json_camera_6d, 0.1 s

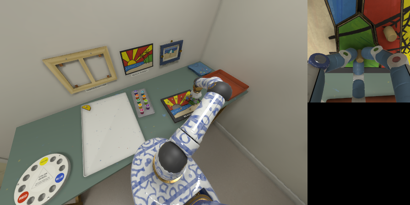R 376 -20 992, 18 51 84, 4 -86 51, 9, tips 0 -11 146, 12 6 147, -11 6 147. Base. Head -29 51. Camera 800, 0 -63 -78
{"arm": {"position": [0.376, -0.020, 0.992], "rotation": [-0.983, 0.061, 0.176, 0.038, -0.859, 0.510], "gripper": 0.009, "thumb": [0.000, -0.011, 0.146], "index": [0.012, 0.006, 0.147], "middle": [-0.011, 0.006, 0.147]}, "base": [0.000, 0.000, 0.000], "head": [-0.506, 0.888]}

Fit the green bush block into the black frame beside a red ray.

{"arm": {"position": [0.376, -0.021, 0.991], "rotation": [-0.983, 0.061, 0.176, 0.038, -0.859, 0.510], "gripper": 0.011, "thumb": [0.000, -0.013, 0.146], "index": [0.013, 0.007, 0.147], "middle": [-0.012, 0.007, 0.147]}, "base": [0.000, 0.000, 0.000], "head": [-0.505, 0.887]}
